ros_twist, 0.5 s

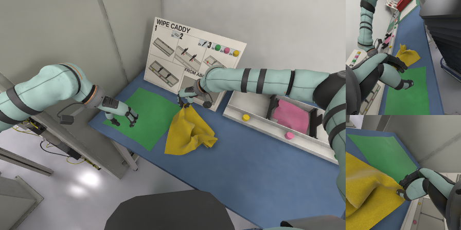R 514 -106 62, -1 0 -100, 49 87 -1, 0, tips 14 33 103, 20 45 105, 5 44 105. L 391 118 152, 0 0 -100, 5 100 0, 31, tips 13 -18 105, 20 -61 105, 5 -61 105. Base. Camera 115 -8 577, 57 -7 -82, -11 -99 1

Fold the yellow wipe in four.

right_twist: {linear: {x: 0.032, y: -0.033, z: 0.000}, angular: {x: 0.00, y: -0.01, z: -0.20}}
right_gripper: {position: 0.000}
right_thumb: {thumb_x: 0.000, thumb_y: 0.000, thumb_z: 0.000}
right_index: {index_x: 0.000, index_y: 0.000, index_z: 0.000}
right_middle: {middle_x: 0.000, middle_y: 0.000, middle_z: 0.000}
left_twist: {linear: {x: 0.000, y: 0.000, z: 0.000}, angular: {x: 0.00, y: 0.00, z: 0.00}}
left_gripper: {position: 0.031}
left_thumb: {thumb_x: 0.000, thumb_y: 0.000, thumb_z: 0.000}
left_index: {index_x: 0.000, index_y: 0.000, index_z: 0.000}
left_middle: {middle_x: 0.000, middle_y: 0.000, middle_z: 0.000}
cmd_vel: {linear: {x: 0.000, y: 0.000}, angular: {z: 0.000}}
